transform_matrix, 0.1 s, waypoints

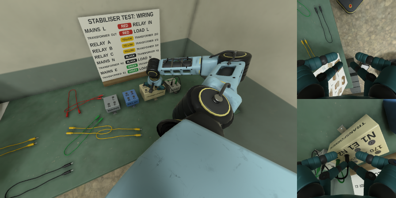R 342 -539 99, 12 -36 -92, 96 27 2, 33, tips 19 -24 109, 19 24 109, -19 11 128, -19 -5 127. L 457 334 331, 0 0 -100, -67 74 0, 32, tips 19 24 109, 19 -24 109, -19 -17 131, -19 16 131. Base. Head -57 50. Camera 89 -60 619, 35 -54 -77, -84 -54 0
right matrix: -0.239 0.963 0.120 0.342 0.893 0.267 -0.361 -0.539 -0.380 0.021 -0.925 0.099; gripper: 0.033; thumb: 0.019 -0.024 0.109; index: 0.019 0.024 0.109; middle: -0.019 0.011 0.128; ring: -0.019 -0.005 0.127
left matrix: -0.739 -0.674 -0.001 0.457 -0.674 0.739 -0.002 0.334 0.003 -0.001 -1.000 0.331; gripper: 0.032; thumb: 0.019 0.024 0.109; index: 0.019 -0.024 0.109; middle: -0.019 -0.017 0.131; ring: -0.019 0.016 0.131
base: 0.000 0.000 0.000
head: -0.999 0.879

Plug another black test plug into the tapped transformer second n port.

right matrix: -0.246 0.963 0.108 0.341 0.901 0.269 -0.341 -0.539 -0.357 0.013 -0.934 0.089; middle: -0.019 -0.002 0.124; ring: -0.019 0.006 0.122
left matrix: -0.739 -0.674 -0.004 0.458 -0.674 0.739 0.000 0.333 0.003 0.003 -1.000 0.331
base: -0.001 0.000 0.000
head: -0.996 0.877
